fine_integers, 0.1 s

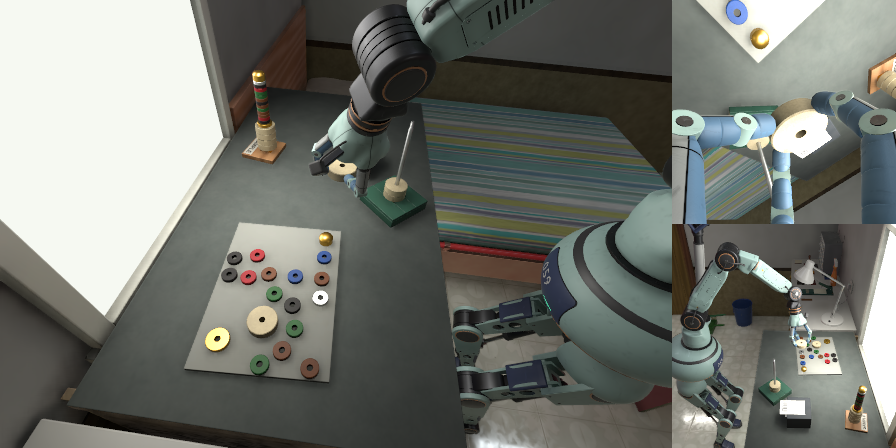R 517 12 215, 21 -33 -92, 48 -79 39, 43, tips 0 -16 133, 33 16 148, -33 15 147. Base. Camera 445 460 573, 12 -66 -74, -97 -24 5
51740,1179,21464,26515,7481,1648,4330,0,-1637,13279,3255,1603,14800,-3282,1549,14744,0,0,0

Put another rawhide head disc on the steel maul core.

48857,-2817,23406,26703,6726,1381,2846,0,-1586,13300,2131,1361,14621,-2177,1435,14537,-14,-21,0
